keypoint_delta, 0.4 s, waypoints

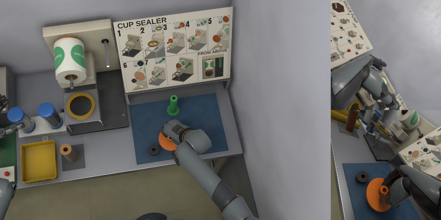R 31 1382 425, -1 100 7, -70 -5 71, 20, tips 17 26 123, 25 64 125, 6 61 124, -13 41 61. L -449 1024 390, 73 -16 66, 66 -9 -75, 96, tips 17 13 122, 29 -106 123, 6 -107 125, -18 -107 121. Base. Camera 2228, 1 93 36, 100 -1 0

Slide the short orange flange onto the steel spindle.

R433472488474482604491470573t502516496i499491498m500494498r500501496 L500500500 B500500500
